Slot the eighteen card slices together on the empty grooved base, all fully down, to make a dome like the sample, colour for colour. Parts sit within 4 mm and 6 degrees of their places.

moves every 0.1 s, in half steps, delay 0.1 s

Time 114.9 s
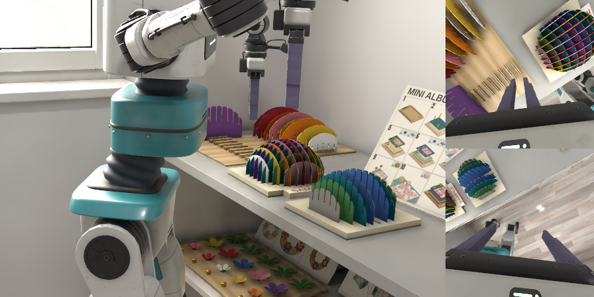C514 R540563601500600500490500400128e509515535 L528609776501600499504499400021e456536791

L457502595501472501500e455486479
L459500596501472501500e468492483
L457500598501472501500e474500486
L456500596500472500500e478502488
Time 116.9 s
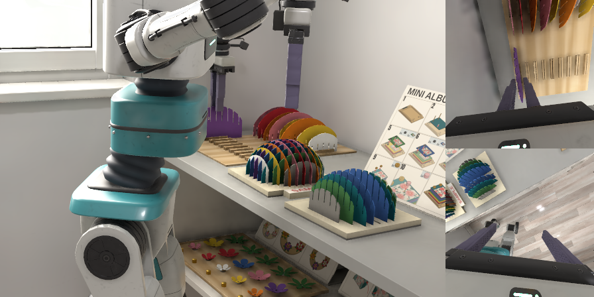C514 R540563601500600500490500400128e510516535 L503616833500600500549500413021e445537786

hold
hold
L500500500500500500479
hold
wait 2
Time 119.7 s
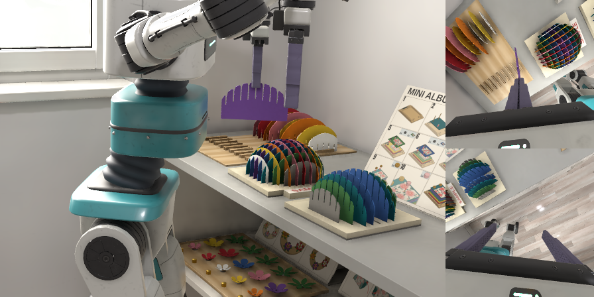C514 R540563601500600500490500400128e510516535 L532587773500600501501501400001e458532791

L547500404497530500500
L547498404497530500500
L547498404500528500500
L547500404500528500500
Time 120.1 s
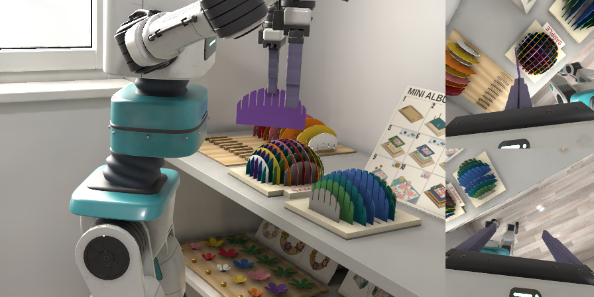C514 R540563601500600500490500400128e510516535 L542587751500600500479500402001e480535795

L547500404499530499500
L548500405497530500500
L547500404497528500500
L547500404500528500500e615510444
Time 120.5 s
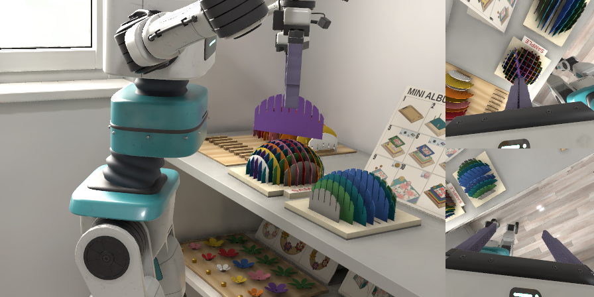C514 R540563601500600500490500400128e510516535 L553587730500600500457500410001e509540790

L547500404499530499500
Re500502500 L547500404499530499500e590490435
L547500404499530499500e581474432
Re499498501 L548500405499528499500e573476426
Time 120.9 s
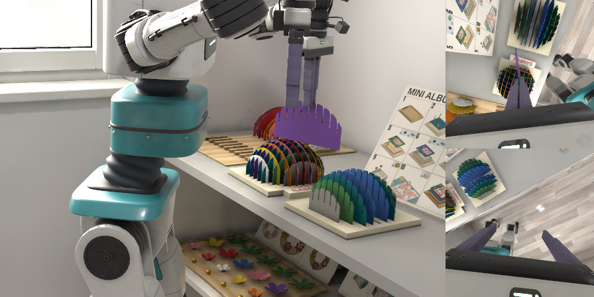C514 R540563601500600500490500400128e510516535 L563587708500600500438500421001e533541776

L547500404499528499500e566484422
L547500404499530499500e558474418
L548500405499528499500e549474418
L548500405499524499500
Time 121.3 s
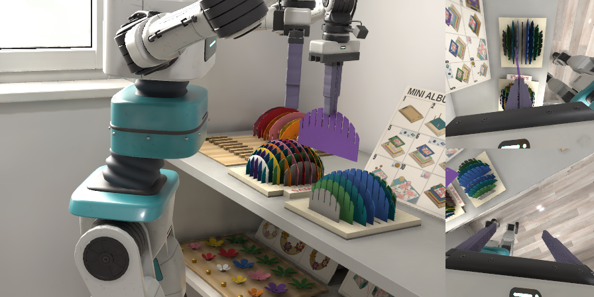C514 R540563601500600500490500400128e510516535 L573587687499600501422500437001e548535758

L547502407499520499500
L544502412497514497500
L535502432497506497500
L524500453
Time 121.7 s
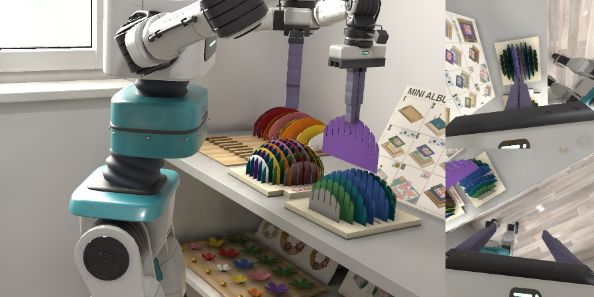C514 R540563601500600500490500400128e510515535 L583587667500600501415500448001e557533738

L515500478
L506500495
hold
hold
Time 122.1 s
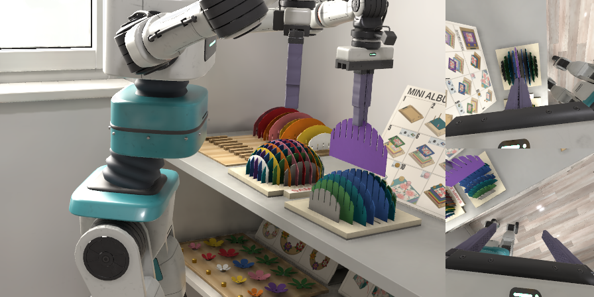C514 R540563601500600500490500400128e510515535 L585587662500600500415500448001e558533731

L503522497503500503500
L504544493506500503500
L503556494507500504500
L501558499507500504500
